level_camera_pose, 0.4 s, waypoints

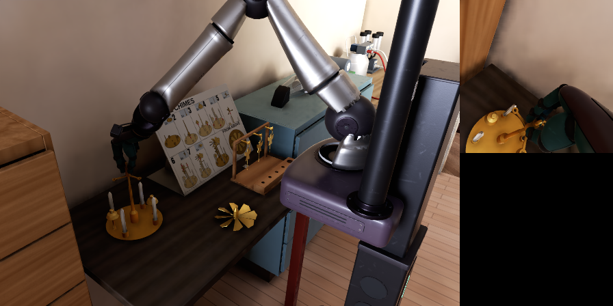R -282 543 882, -2 100 -2, -82 -1 57, 5, tips 16 34 124, 25 53 126, 6 56 125, -10 43 56, -22 42 51. Base. Camera 740, 1 49 87, 100 -2 0
R430636470498600498418499557005t500500500i500500500m500500500r500500500l500500500 B500500500

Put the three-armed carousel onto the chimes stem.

R430638471498600498418499557000t500510497i498493498m500496498l500499500
